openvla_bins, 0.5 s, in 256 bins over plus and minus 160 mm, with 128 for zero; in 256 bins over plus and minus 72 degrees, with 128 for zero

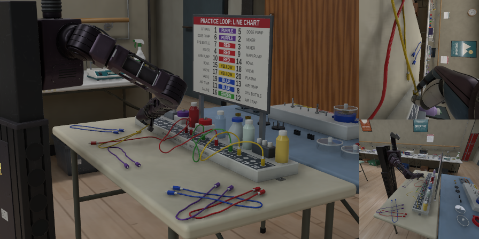R -129 21 2026, 26 47 84, -87 -26 42, 2, tips 11 27 104, 14 47 105, 6 37 53, -8 34 48, -18 34 44. Base. Camera 526, 0 -97 -22

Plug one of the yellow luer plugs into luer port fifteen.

186 93 81 146 153 169 0 129 136 125 130 120 124 128 128 128 128 129 127 128 129 127 128 128 128
